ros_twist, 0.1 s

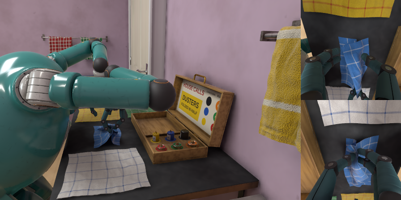R 324 -90 67, 0 0 -100, -98 20 0, 0, tips 0 4 144, 12 23 146, -12 19 145. L 316 93 85, 0 0 -100, 97 -22 0, 50, tips 0 34 145, 12 -33 146, -12 -33 146. Base. Camera 80 -899 413, 44 86 -25, 89 -45 2

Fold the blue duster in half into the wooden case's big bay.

right_twist: {linear: {x: -0.003, y: 0.002, z: 0.015}, angular: {x: 0.00, y: 0.00, z: 0.00}}
right_gripper: {position: 0.000}
right_thumb: {thumb_x: 0.000, thumb_y: 0.000, thumb_z: 0.000}
right_index: {index_x: 0.000, index_y: 0.000, index_z: 0.000}
right_middle: {middle_x: 0.000, middle_y: 0.000, middle_z: 0.000}
left_twist: {linear: {x: 0.000, y: 0.000, z: 0.000}, angular: {x: 0.00, y: 0.00, z: 0.00}}
left_gripper: {position: 0.050}
left_thumb: {thumb_x: 0.000, thumb_y: 0.000, thumb_z: 0.000}
left_index: {index_x: 0.000, index_y: 0.000, index_z: 0.000}
left_middle: {middle_x: 0.000, middle_y: 0.000, middle_z: 0.000}
cmd_vel: {linear: {x: 0.000, y: 0.000}, angular: {z: 0.00}}
